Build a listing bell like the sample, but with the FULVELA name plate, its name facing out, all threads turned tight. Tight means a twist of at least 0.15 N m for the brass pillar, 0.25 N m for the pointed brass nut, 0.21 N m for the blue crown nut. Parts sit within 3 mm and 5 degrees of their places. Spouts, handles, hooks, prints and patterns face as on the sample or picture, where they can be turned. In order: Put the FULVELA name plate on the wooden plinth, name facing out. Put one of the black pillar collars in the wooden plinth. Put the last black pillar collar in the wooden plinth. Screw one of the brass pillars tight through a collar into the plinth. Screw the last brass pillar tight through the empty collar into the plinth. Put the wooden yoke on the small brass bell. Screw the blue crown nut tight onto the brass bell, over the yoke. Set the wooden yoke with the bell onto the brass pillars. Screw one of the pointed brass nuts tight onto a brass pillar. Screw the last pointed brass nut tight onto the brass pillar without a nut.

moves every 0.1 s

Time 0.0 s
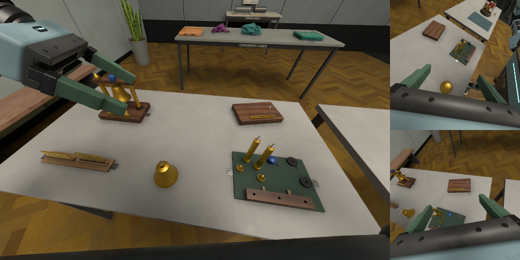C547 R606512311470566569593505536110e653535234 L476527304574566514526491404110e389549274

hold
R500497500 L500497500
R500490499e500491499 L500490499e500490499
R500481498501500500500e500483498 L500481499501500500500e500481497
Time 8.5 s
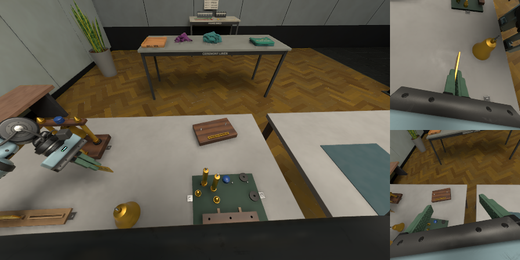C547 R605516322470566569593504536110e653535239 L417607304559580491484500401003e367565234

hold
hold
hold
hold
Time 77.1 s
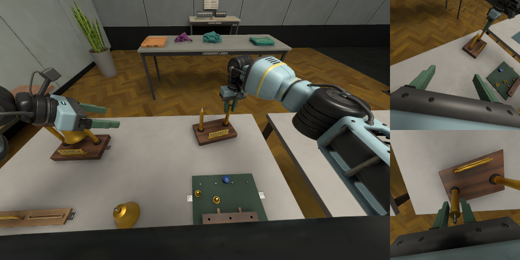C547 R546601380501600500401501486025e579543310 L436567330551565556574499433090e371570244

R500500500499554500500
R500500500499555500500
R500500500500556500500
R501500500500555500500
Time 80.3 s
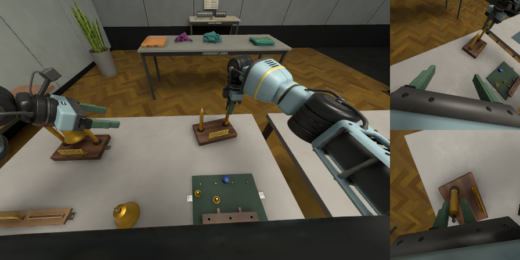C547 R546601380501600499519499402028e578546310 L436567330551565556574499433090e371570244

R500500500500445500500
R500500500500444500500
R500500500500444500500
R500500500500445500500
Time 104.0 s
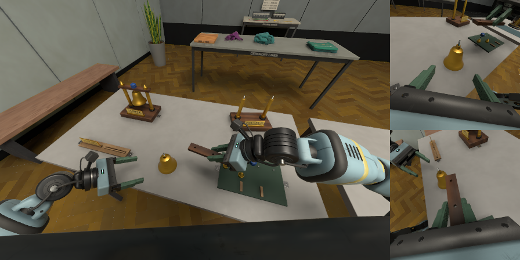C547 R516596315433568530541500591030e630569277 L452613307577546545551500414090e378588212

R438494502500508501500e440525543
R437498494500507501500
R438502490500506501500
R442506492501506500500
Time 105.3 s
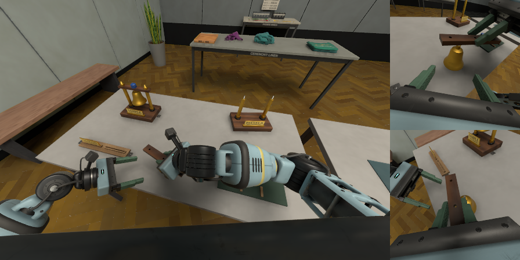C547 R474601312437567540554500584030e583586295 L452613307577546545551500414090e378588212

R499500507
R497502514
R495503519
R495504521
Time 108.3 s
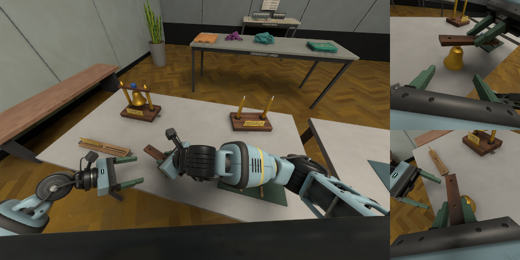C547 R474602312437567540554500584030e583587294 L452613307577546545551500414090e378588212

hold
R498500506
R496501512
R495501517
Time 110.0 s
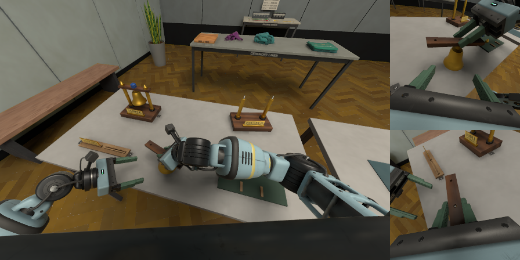C547 R472607321437567540554500584030e581586295 L452613307577546545551500414090e378588212

R500505500
R500505500
R500505500
R500505500
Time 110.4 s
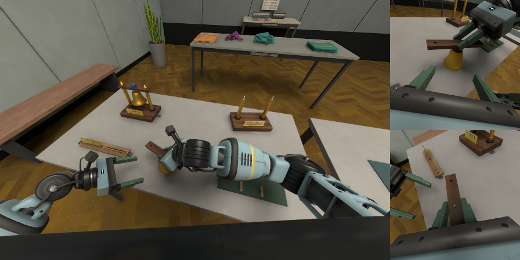C547 R471609322437566540554500584030e581587294 L452613307577546545551500414090e378588212

R500500500
hold
hold
hold
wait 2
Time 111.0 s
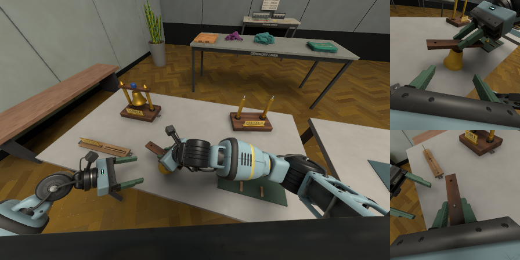C547 R472609321437567540554500584030e581587294 L452613307577546545551500414090e378588212

R500500500500500500512
hold
hold
hold
hold
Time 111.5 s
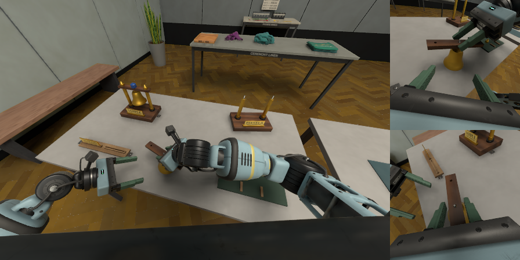C547 R472609321437567540554500584042e582587294 L452613307577546545551500414090e378588212

R502495499
R506487496
R516479494499499498500
R530474493498499495500
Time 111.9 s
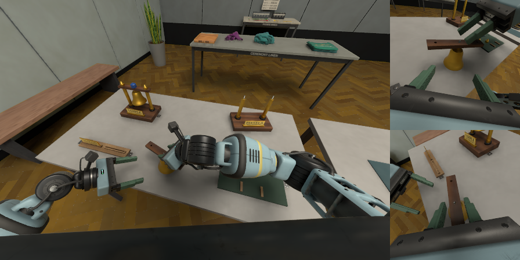C547 R477602320438568539553500585042e584584295 L452613307577546545551500414090e378588212

R546481495497498491500
R559496498495497487506
R566507502493496484500e546474496
R568512503492496483500e545473492
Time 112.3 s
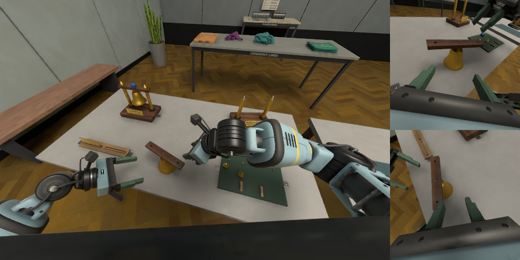C547 R502600320452582531549496587048e601574296 L452613307577546545551500414090e378588212

R568513503492495483500
R568513503492495484500
R569514503491495484500
R568514503491495484500
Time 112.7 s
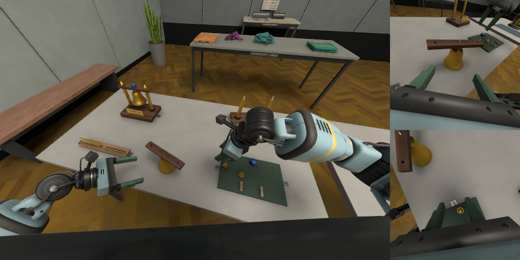C547 R532606322471594517541496591048e619566289 L452613307577546545551500414090e378588212

R567513503491495484500
R567513503491495484500
R562515503491496485500
R555517502492496487500
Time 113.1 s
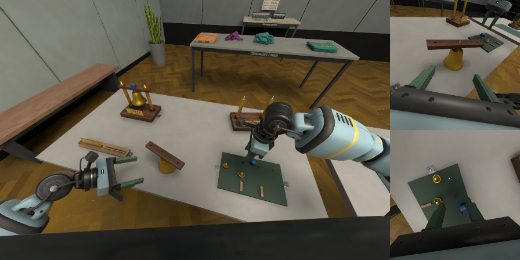C547 R560613324493600504533499594048e629560282 L452613307577546545551500414090e378588212

R540517501494497491500
R524516501497498494500e505497495
R511511501499499497500
R503504501
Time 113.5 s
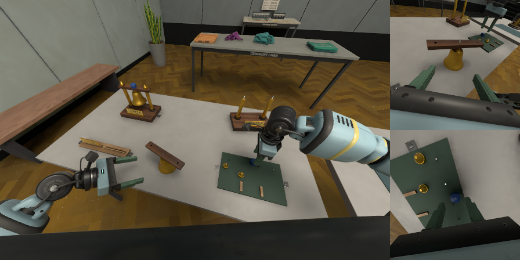C547 R570618324500600499531501595048e632559280 L452613307577546545551500414090e378588212

R500501500
hold
R500500500
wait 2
R500506500 L507502504501500498500
R500513500 L515505509503500495500
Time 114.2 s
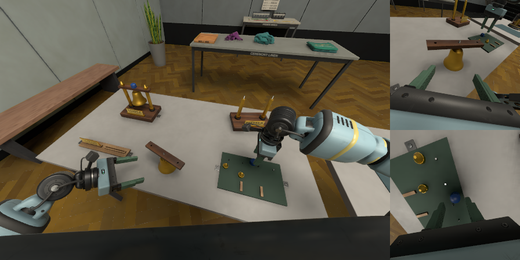C547 R570619324500600500531500595048e632560279 L453613308577545545551500414090e379590213

R500517500 L526509516504500492500
R501517500500500499500 L535511521505500490500
R501517500 L540513523505500491500
R500514500 L539513522504500493500
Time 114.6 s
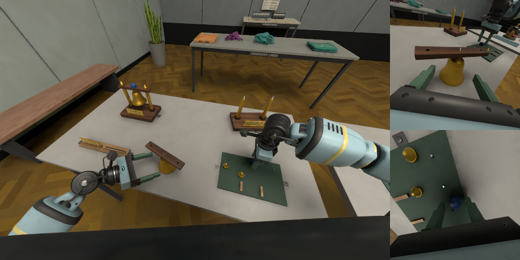C547 R570626324501600499531500595048e631562279 L465617315582532548550500414090e392603219

R500507500 L531510517
R500502500 L522506512
L511503506
hold
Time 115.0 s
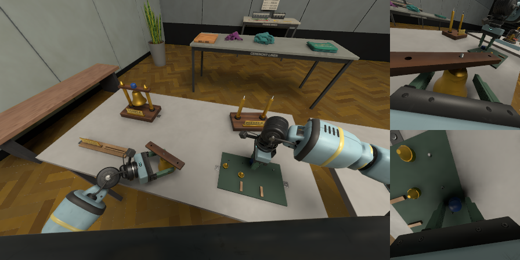C547 R570629324501600499531500595048e631563279 L478621322583527548550500414090e400608225

hold
R500500500500500500476 L499500500500500500460
L500500500500500500460
L500500500500500500460
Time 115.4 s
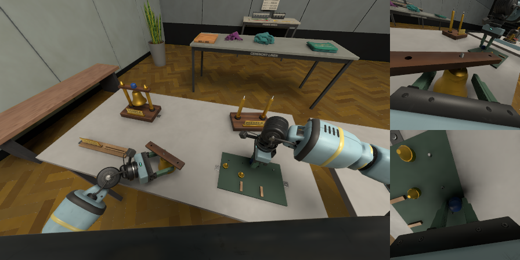C547 R570629324501600500531500595030e631563279 L478621322583528548550500414076e400608225

L500500500500500500472
hold
hold
hold
hold
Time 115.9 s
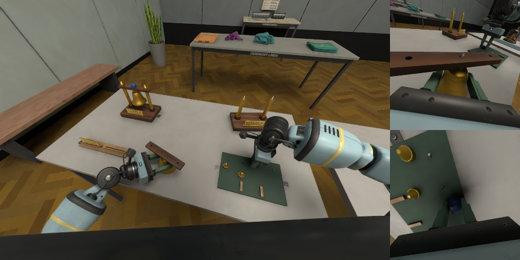C547 R570629324501600500531500595029e631563279 L478621322583527548550500414055e400608225

R500492500
R498483500500498500500
R489474500500491500500
R478470500500481500500
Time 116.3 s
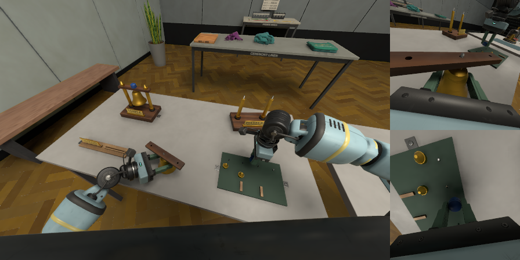C547 R566620324501600500521500598029e630561280 L478621322583527548550500414055e400608225

R464473500499469500500
R453478500499460500500
R448483499500455500500
R446486499500454500500
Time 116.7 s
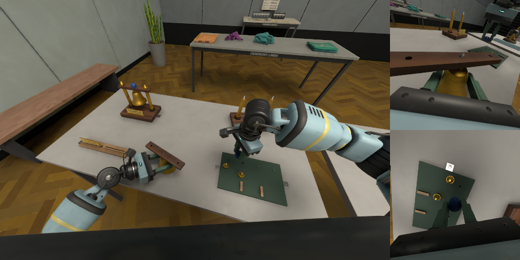C547 R546611324501600500461501592029e619560292 L478621322583527548550500414055e400608225

R445487500500453500500e458493531
R446488500500453500500
R446488500500453500500
R446488500499453501500
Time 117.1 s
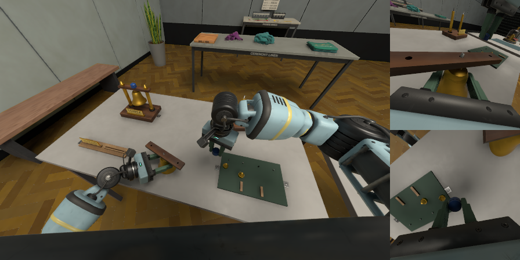C547 R522606323501600499410501544029e599556303 L478621322583527548550500414055e400608225

R446488500499453501500
R446489500500453501500
R446488499501453500500
R446488499501453500500
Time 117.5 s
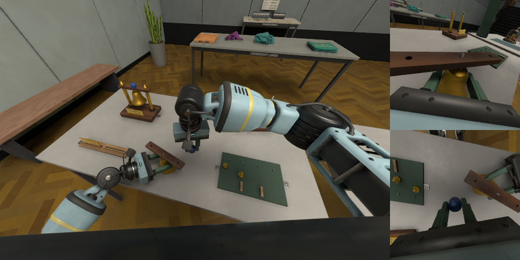C547 R498600322501600500403501475029e577552309 L478621322583527548550500414055e400608225

R447489500500454501500
R449490500500455501500
R455493500500460500500
R463496500500467500500
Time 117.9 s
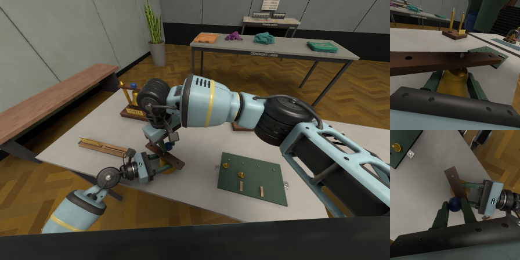C547 R477597322501600499437500422029e555547309 L478621322583527548550500414055e400608225

R475500500500477501500
R485503500501486501500
R493503500
R498501500500498500500
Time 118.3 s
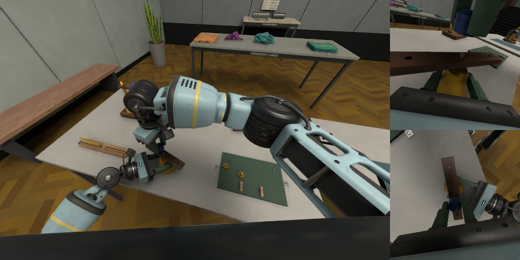C547 R471598322500600500452500412029e547546307 L478621322583527548550500414055e400608225

R500500500
hold
hold
R503508498
R506516497
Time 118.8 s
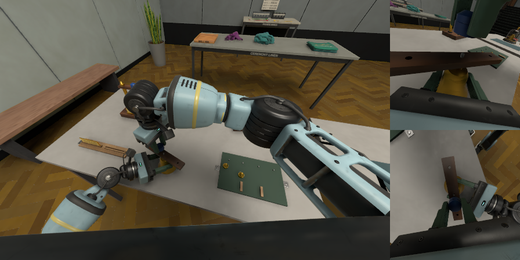C547 R472599321500600500453500412029e548547307 L478621322583527548550500414055e400608225

R505518498
R503514499
R501511500
R500508500
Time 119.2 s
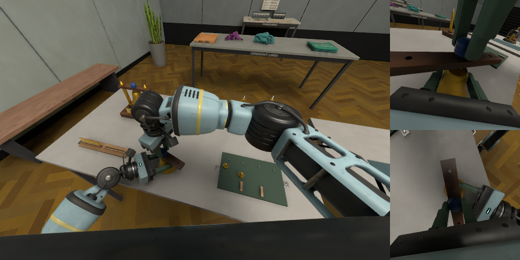C547 R473605321500600500452500412029e549550307 L478621322583527548550500414055e400608225

R500504500
hold
hold
R500502500500523500507
R500502500500546500500
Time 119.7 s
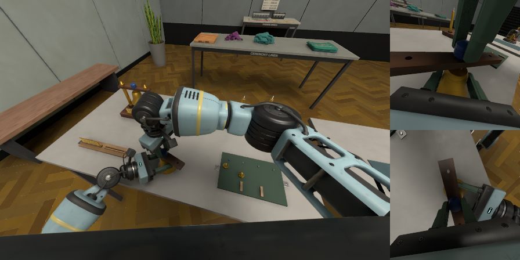C547 R473606321500600499441499419029e549551307 L478621322583527548550500414055e400608225

R500501500500555500500
R500501500500556500500
R500501500500556500500
R500501500500556500500e499509498
